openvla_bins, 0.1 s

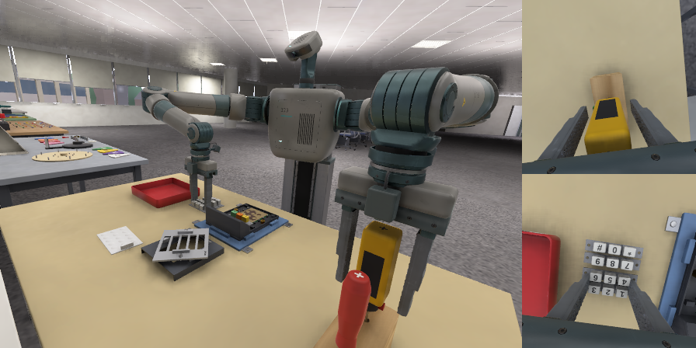R -223 107 895, -6 96 27, 77 21 -60, 67. L 162 164 353, -5 96 27, 73 22 -64, 77. Base. Camera 376, 5 -96 -27

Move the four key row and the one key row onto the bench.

128 128 128 128 128 128 164 128 128 128 128 128 128 153 128 128 128
